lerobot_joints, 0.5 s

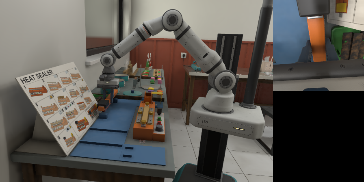R joints 66 40 89 1 51 93, 308 -545 855, 1 0 -100, 35 -94 0, 27. Torso joints 428. Base. Camera 1154 49 1201, -86 -43 -27, -45 89 3
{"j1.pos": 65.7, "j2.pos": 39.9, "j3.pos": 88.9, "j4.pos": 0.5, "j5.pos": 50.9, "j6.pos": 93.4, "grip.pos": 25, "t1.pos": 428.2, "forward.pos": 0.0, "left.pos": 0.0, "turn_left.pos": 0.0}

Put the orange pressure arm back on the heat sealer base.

{"j1.pos": 61.2, "j2.pos": 27.6, "j3.pos": 96.0, "j4.pos": 0.4, "j5.pos": 56.1, "j6.pos": 98.0, "grip.pos": 0, "t1.pos": 428.3, "forward.pos": -0.1, "left.pos": 0.0, "turn_left.pos": 0.0}
